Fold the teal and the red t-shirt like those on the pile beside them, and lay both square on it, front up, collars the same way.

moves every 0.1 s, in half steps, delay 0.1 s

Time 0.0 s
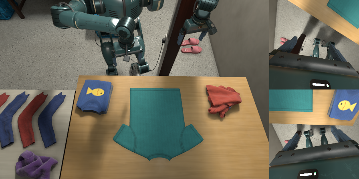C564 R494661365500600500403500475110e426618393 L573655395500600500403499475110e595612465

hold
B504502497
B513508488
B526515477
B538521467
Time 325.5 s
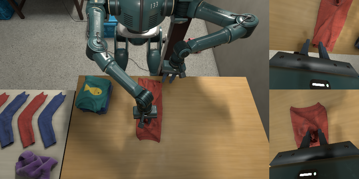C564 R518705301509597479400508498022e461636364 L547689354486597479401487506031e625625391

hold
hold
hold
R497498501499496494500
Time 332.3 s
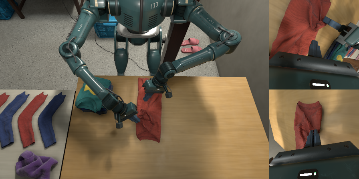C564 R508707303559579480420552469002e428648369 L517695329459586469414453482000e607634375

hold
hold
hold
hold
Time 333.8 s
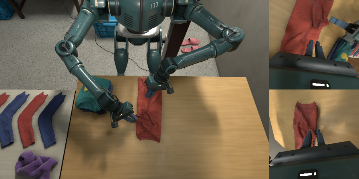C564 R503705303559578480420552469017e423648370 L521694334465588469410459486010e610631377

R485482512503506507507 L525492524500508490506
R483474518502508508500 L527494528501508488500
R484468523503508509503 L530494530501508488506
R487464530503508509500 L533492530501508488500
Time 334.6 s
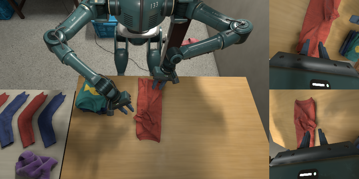C564 R497694313547585477412543480028e415634374 L533691345475593471404473496030e617626383

R507488561503508514503e498458506 L523502523501508491500
R510488567503508514500e505458503 L523502523501506491500
R514490572504508512500e508460503 L520502523500506493500
R516492573504508512500 L518502520500506493500
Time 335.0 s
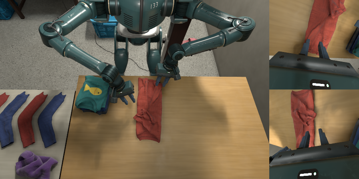C564 R498691325538589475407535486031e414626375 L539691351480594473402480502030e620625386

R516494573502508511500 L517504518501508491500
R513496569502508511500 L515504517501508491500
R511498566502508511500 L513504516500506493500
R510500560502506511500 L511504512
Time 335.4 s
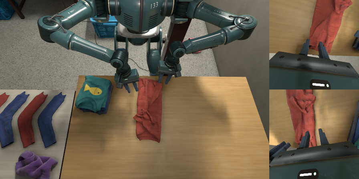C564 R502690342527593474404526493031e418618375 L543692355485595474401486508030e623625388

R509502554502504508500 L508504510499502497500
R507506551503504507500 L505504511
R506508548502506504500 L505506511
R507510543501504506500 L504506508
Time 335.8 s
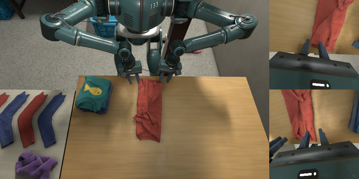C564 R503690353521594474402521497031e421616374 L544693357486595474401488509030e623625389

R506510541501504506500e523488494 L504506508
R504512537501504506500 L503506507
R504512537502504504500 L504504505
R504512534501502503500 L502504504
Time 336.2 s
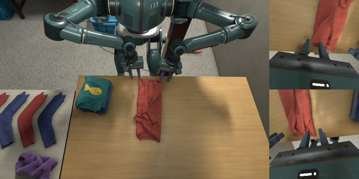C564 R505692362517595474401517500031e425614373 L545694359486595474401488509030e624626390

R503512528501502503500 L501504503
R502508516
R501504506 L499502502
hold
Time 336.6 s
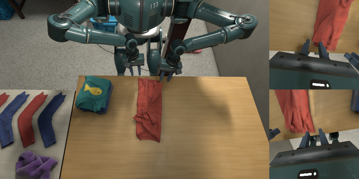C564 R505694367514596474401515502031e429614371 L545695359486595474401488509030e625626390

R500500500
R501500498
R506504499 L498506499502498501500
R510510500500498500500 L495512497
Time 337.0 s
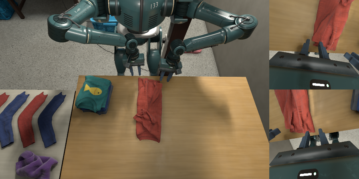C564 R506695367514596474401515502031e429615371 L545695360486596474401488509030e625626390

R514516497 L493516496502498501500
R514518497500496500500 L493518496501496503503
R513520499 L494522498501496503500
R514522497499496502500 L494524498501496503500e490506490
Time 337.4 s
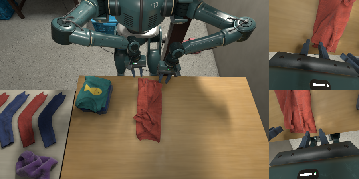C564 R508698367515596475401515500031e432617370 L544699359485596475401486506030e624628389

R512524496497496501500 L494524498
R511524498498496499500 L494524498501498503500
R508524498 L496524499
R507524497500498500500 L497522501500498500500
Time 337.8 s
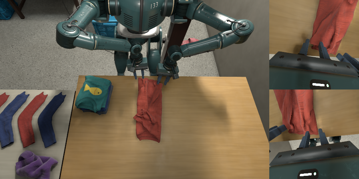C564 R511704366515595474401515497031e436621368 L543704359484595475401485504033e622631387

R506524499 L497522501
R506522499 L498520499
R503520499 L500518500
R501516498 L500516500
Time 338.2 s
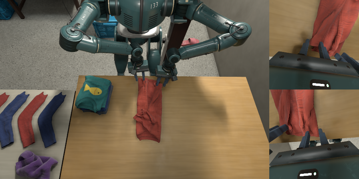C564 R512709366515595474401515496031e438624366 L542709359485596475401485504033e621633385

R501508498 L500510500
R500504500
L500500500
hold
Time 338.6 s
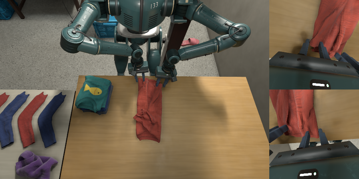C564 R512710366515595474401515496031e438625366 L542710359484595475401485504033e621634385

hold
R500504500 L498504499
R501508498 L498510499
R501512498 L500512500
R501512498 L500512500
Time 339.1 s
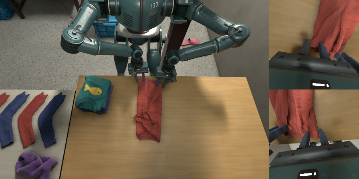C564 R512712365515595474401515496031e438626366 L542712358484595475401485504033e620635385

R501508498 L500510500
R501508498
L500506500
R500506500501500498493 L500506500502500501495
L498506499
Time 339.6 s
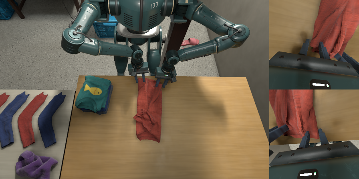C564 R512712365515595474401514496031e438626366 L542712358484595474401485504033e620635385

R504504501501500498490 L498506499500500500495
R506504499500500500496 L498506499501500498493
R506502499500500500497 L500506500501500498491
R506504499 L500506500
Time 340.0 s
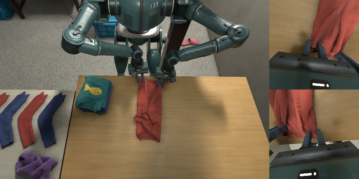C564 R513712366515596474401514496021e439626366 L541712358484595475401484504018e620635384

R506504499500500500493 L500506500501500498496
L499506502
R501504498500500500497 L499506502501500498494
R503504499 L497506501
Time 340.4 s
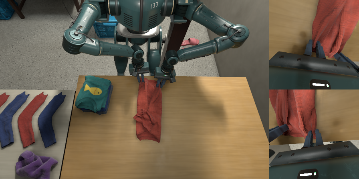C564 R514712366515595474401515496009e440627366 L541712358484595475401484504011e620635384

R503506499500500500497 L498508499501498498497
R503504499 L499506502
L499506502
R503506499 L497506501
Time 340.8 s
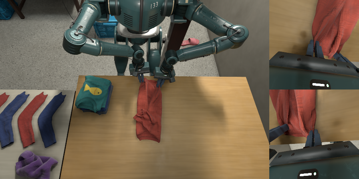C564 R514712366516595474401515496004e440627366 L540711358484595474401484503007e619635383

hold
R501504498502500501490
hold
hold
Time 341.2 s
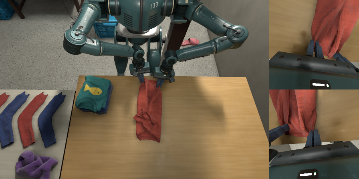C564 R515712365516595474401515496003e440627366 L540711358484595474401485503006e619635383

hold
hold
R499496497 L498498499500502500500
R501486496501500498500 L499490497
R500478493499500497500 L501482496501502503500
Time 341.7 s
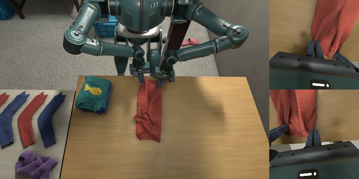C564 R515711365516595475401515496003e440626366 L540710358484595475401485504006e619634383

R498474492499500497500 L502476494501502503490
R498474492 L500476493
R498472489 L498476492
R497472486 L498474489
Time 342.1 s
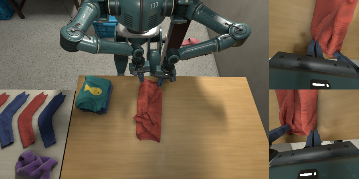C564 R514706364517595475401516496003e438624367 L540706357483595475402483505005e620633384

R498472484 L500472490
R500470483 L499472487
R499470480 L498472484
R497472479 L498472484
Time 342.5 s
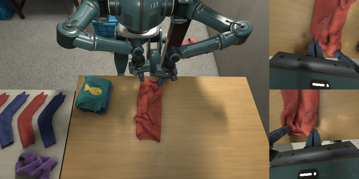C564 R514699360517595475401516496003e436620368 L539700354483595475402483505005e620630385

R497470479 L500472483
R498470477 L498470482
R498470474 L499470480
R497470472 L498470477
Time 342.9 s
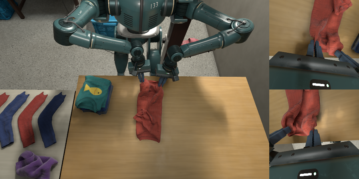C564 R514693355517595475401516496003e434617369 L539694351483595475402483505005e619627385

R497470469 L498470477
R496472466 L497472476e492480497
R496476466 L497472472
R497478464498500499500 L499476470
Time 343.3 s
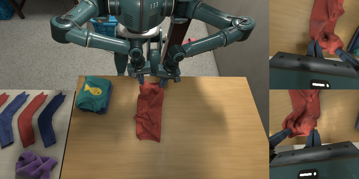C564 R513686348517595475401516496003e431615370 L538686345483595475402483505005e618623384

R499480463 L499480470
R496482459e502494501 L498480467
R496484459e502494501 L497482464
R498486457 L496486463
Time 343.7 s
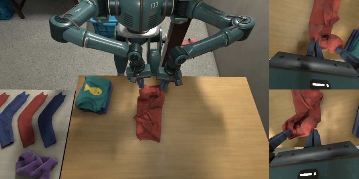C564 R512682339517595475402517496003e431614371 L538682338483595475402483505005e615621383

R496490456 L497488462
R496494456 L497492462
R498496457 L497496462
R498500457 L497502462
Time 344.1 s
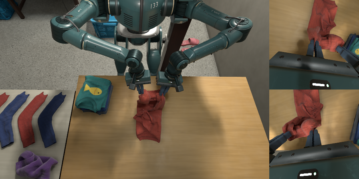C564 R511680331517595475401517496003e432615370 L537680330483595475402483505005e613621381

R498506457 L497506462
R498510457 L497512462
R496512459 L496514463
R497514462 L496516466
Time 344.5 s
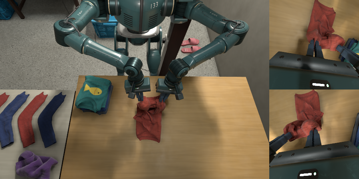C564 R510682321517595475401517496003e435619368 L536682321483595475402483505005e608623377

R497516464 L497516469
R498518467 L498520474
R497518469 L498520477
R497522472 L497524479
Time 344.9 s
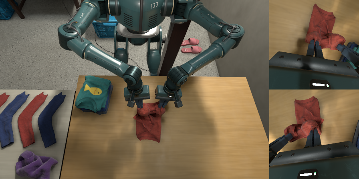C564 R510685314517595475402517496003e437622367 L536686316483595475402483505005e605625375

R498526474 L499526480
R498528477 L500528483
R498528482 L497528486
R498528484 L498526489
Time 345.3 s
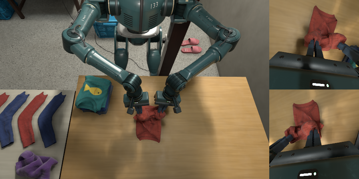C564 R509691309517595475401517496003e439626366 L535691312483595475402483505005e603629373

R499526487 L498524492
R500526490 L498524492
R498524492 L499522494
R499524494 L499522497
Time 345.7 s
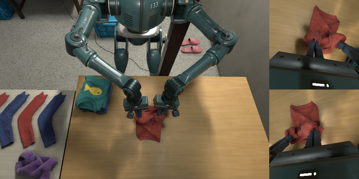C564 R509696307517595475401517496003e441630365 L535697310483595475402483505005e601632372

R499522494 L499520497e493504496
R499514497 L499512497
L500504500
hold
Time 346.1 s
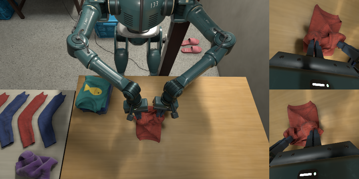C564 R509700306517595475401517496003e442632365 L535700309483595475402483505005e600633371

hold
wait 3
R501504498 L501504498
R499508497 L499508497
R499512497 L499512497
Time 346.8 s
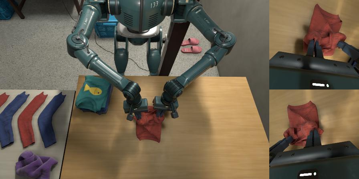C564 R509700306517595475402517496003e442632365 L535700309483595475402483505005e600633371

R499512497 L499512497
R501512498498500499500 L499510497
R501510498 L499508497
L499506497500498500500
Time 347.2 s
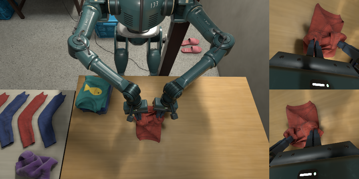C564 R509702305518595474402517496003e442633365 L535703309483595475402483505005e600634371

hold
hold
hold
R498500499500500500510 L502500501500500500510
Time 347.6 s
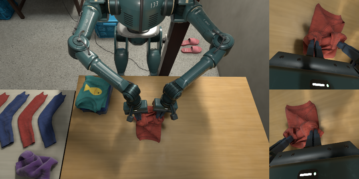C564 R509703305518595474402517496003e442634365 L535703308483595474401483504005e599635371

R497500498500500500513 L504500501500500500511
R496500499
R494500501500500500506 L504500501500500500507
R494500501 L506500499
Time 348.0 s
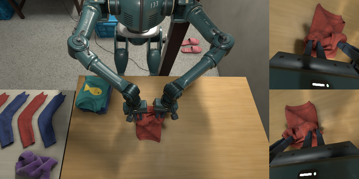C564 R508703305518595474402517496022e442634365 L536703308483595475401483504023e600635371

R496500499500500500504 L507498500500500500505
R498498499
R498498499 L504498501
hold
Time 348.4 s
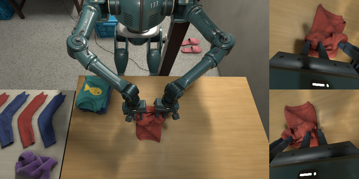C564 R508703305518595474402517496026e441634365 L537703308483595475401483504028e601634371

hold
hold
R496486502 L502492501
R495472504 L504482501
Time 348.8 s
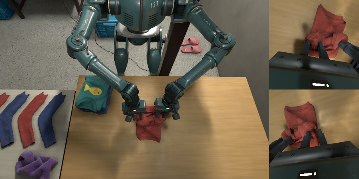C564 R507703305518595474402517496026e441633365 L537703308483595475401483504028e601634372

R494464506 L506476502
R492464509 L505474503
R489464512502502501500 L504472505
R486466517504500501500 L503470507500500500505
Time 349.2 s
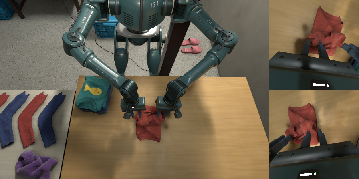C564 R506695306518595474402517496026e438630365 L538698309483595475401483504028e602632372

R484466520504500501500 L502470508503500499500
R482466524504500501503 L499470512507500497505
R480466530504500501500 L498470513508500496500
R476470535506500499500e471472514 L497470515508500496505
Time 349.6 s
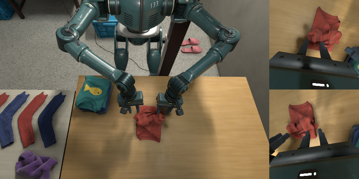C564 R502688311517596477401517496029e434625367 L538691311484596477401484504038e603629373

R474474538504500501500e467474516 L496472517508500496500e492478502
R474476538504500501500 L496472517508500496504
R474480538504500501500 L495474518507500497500
R474484538504500501500 L493478517507500497503
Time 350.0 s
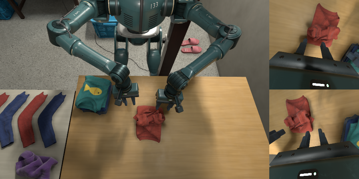C564 R497682319517596480401517497029e426620371 L538685315487598482401487503047e601625373

R478488536504500501500 L493482517507498497500
R479492531504500501500 L493484514504498498500
R487496520
L499496502
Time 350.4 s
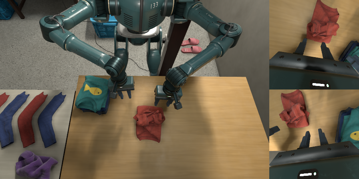C564 R492680327517597482401517498029e420618374 L536681318489598486401489502050e601622373

L500500500
hold
R498500499500500500503 L500502500501500498505
R494498501503506499500 L494502494503502499500
R486496503506512502500 L488504489504502498506
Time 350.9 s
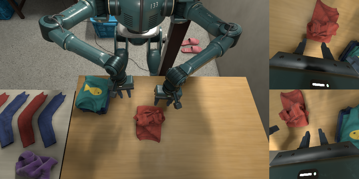C564 R492680327517597483401517498032e419618375 L536681318489598486401489502055e600622373

R482494505507516504500 L483504486
R478494507507516504500 L483506486502502497507
R478492507508518503500 L484508484505502496500
R477492506508520503503 L482508483505502496507
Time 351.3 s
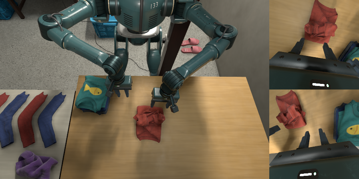C564 R488678328513598485401515509032e418617375 L533682315491599489400491503068e595623371

R477492506508522506500 L481510482505502496500
R474492509508522506503 L482512483503502495508
R474492509508522506500 L484514484503502495500
R472492510511524505500 L483514486505504496509
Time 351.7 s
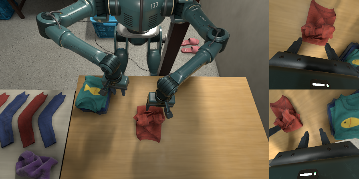C564 R483677329508599489404511525036e417615376 L529684312494600493400494504083e587625368

R470492509511526505500e494486508 L485516487505504496500
R471492507508526506504 L487518487505502496509
R472492510510526507500 L489520488505502496500
R469492510511526505500 L491520489505502496500
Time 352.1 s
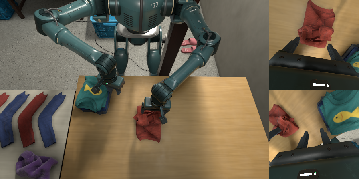C564 R476675332502600496411504545040e415613378 L526688308497600497400497506100e577628365

R469490510513528502500 L492522490503502495500
R471490511516530498500 L491524492
R471492511517532497500 L494526491501500498500
R469492513517532497500 L496528492
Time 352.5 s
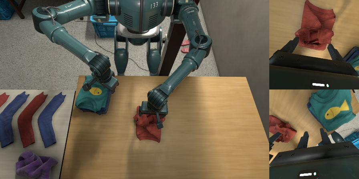C564 R471673334502600505421498561040e413613380 L524692306499600499400500508100e572631365

R473492511517530497500 L494530494
R477494509515530496500 L496528495501500498500
R482498505512528496500 L499526497
R489500502509526497500 L500524500
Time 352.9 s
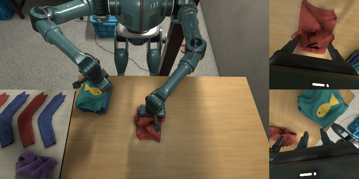C564 R464671336508598517439492579040e409614382 L523699305500600500400500507100e568636364

R492500502508526496500 L500524500
R493498500507524497500e493498507 L500522500
R494498501505522496500 L500518500
R497498501504520498500 L500518500
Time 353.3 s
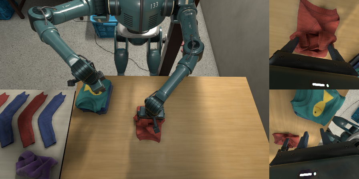C564 R463671337513597520453489587040e407615383 L523704305500600500400500507100e567638364

R497500501504518498500 L500516500
R498502499504516498500 L500514500
R500502500502510497500 L501510498
hold
